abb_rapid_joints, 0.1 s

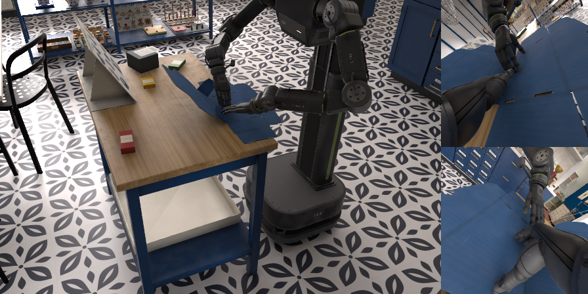R joints 30 35 -57 106 63 -59 -33, 398 -32 793, 1 3 -100, 12 99 3, 81, tips 12 -11 103, 17 89 104, 4 89 105, -10 90 102, -23 88 85. L joints 12 52 -46 114 60 -38 -22, 394 126 782, 8 -15 -99, -48 86 -17, 25, tips 46 -87 63, 22 -121 81, 4 -129 85, -15 -121 82, -34 -103 71. Torso joints 732. Base. Camera 1031 1338 1651, -33 -74 -59, -91 41 0
T_ROB_R: MoveAbsJ [30.0,34.8,-57.4,106.5,62.9,-59.2,-32.6], vmax, fine, tool0;
T_ROB_R: g_MoveTo 80.6;
T_ROB_R: Set_thumb [12.4,-10.7,102.8];
T_ROB_R: Set_index [17.4,89.4,104.1];
T_ROB_R: Set_middle [3.7,89.4,105.3];
T_ROB_R: Set_ring [-10.5,89.9,101.9];
T_ROB_R: Set_little [-23.3,88.4,85.4];
T_ROB_L: MoveAbsJ [12.3,51.6,-45.7,114.0,60.0,-38.3,-22.4], vmax, fine, tool0;
T_ROB_L: g_MoveTo 25.2;
T_ROB_L: Set_thumb [46.4,-87.3,62.6];
T_ROB_L: Set_index [22.4,-120.7,81.3];
T_ROB_L: Set_middle [4.2,-129.5,85.0];
T_ROB_L: Set_ring [-14.8,-121.3,81.6];
T_ROB_L: Set_little [-33.6,-102.9,71.1];
Set_torso [731.8];
Set_base [0.0,0.0,0.0];

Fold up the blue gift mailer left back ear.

T_ROB_R: MoveAbsJ [30.4,33.8,-58.3,105.1,61.7,-60.3,-32.0], vmax, fine, tool0;
T_ROB_R: Set_thumb [12.9,-10.2,103.5];
T_ROB_R: Set_middle [2.6,92.2,106.3];
T_ROB_R: Set_ring [-10.5,89.8,102.0];
T_ROB_R: Set_little [-24.2,88.9,85.8];
T_ROB_L: MoveAbsJ [11.3,62.1,-45.3,116.1,78.4,-34.2,-38.0], vmax, fine, tool0;
T_ROB_L: Set_index [22.2,-120.7,81.3];
T_ROB_L: Set_middle [3.2,-128.5,86.0];
T_ROB_L: Set_ring [-14.9,-120.3,83.5];
Set_base [0.0,0.2,0.0];
